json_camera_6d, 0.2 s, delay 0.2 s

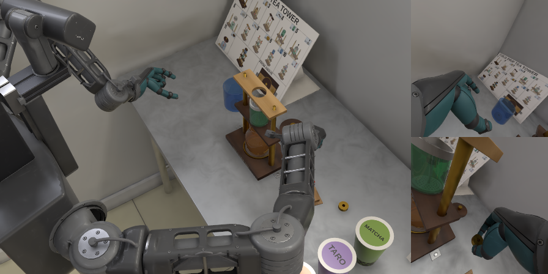R 288 44 1336, 8 62 78, 53 -69 49, 11, tips 15 29 124, 15 66 125, 6 45 63, -10 43 56. L -101 -158 1434, 85 23 47, 13 77 -63, 47, tips 15 -4 124, 16 -89 126, 6 -44 74, -10 -40 66. Base. Camera 2010, -8 -62 -78
{"right": {"position": [0.288, 0.044, 1.336], "rotation": [-0.845, -0.373, 0.383, 0.528, -0.693, 0.491], "gripper": 0.011, "thumb": [0.015, 0.029, 0.124], "index": [0.015, 0.066, 0.125], "middle": [0.006, 0.045, 0.063], "ring": [-0.010, 0.043, 0.056]}, "left": {"position": [-0.101, -0.158, 1.434], "rotation": [0.505, -0.595, -0.625, 0.131, 0.769, -0.626], "gripper": 0.047, "thumb": [0.015, -0.004, 0.124], "index": [0.016, -0.089, 0.126], "middle": [0.006, -0.044, 0.074], "ring": [-0.010, -0.040, 0.066]}, "base": [0.000, 0.000, 0.000]}

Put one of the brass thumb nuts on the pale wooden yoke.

{"right": {"position": [0.271, -0.017, 1.258], "rotation": [-0.845, -0.369, 0.387, 0.528, -0.690, 0.495], "gripper": 0.000, "thumb": [0.016, 0.041, 0.121], "index": [0.017, 0.054, 0.122], "middle": [0.006, 0.045, 0.063], "ring": [-0.010, 0.043, 0.056]}, "left": {"position": [-0.101, -0.158, 1.434], "rotation": [0.505, -0.595, -0.625, 0.131, 0.769, -0.626], "gripper": 0.047, "thumb": [0.015, -0.004, 0.124], "index": [0.015, -0.089, 0.126], "middle": [0.006, -0.044, 0.074], "ring": [-0.010, -0.041, 0.065]}, "base": [0.000, 0.000, 0.000]}
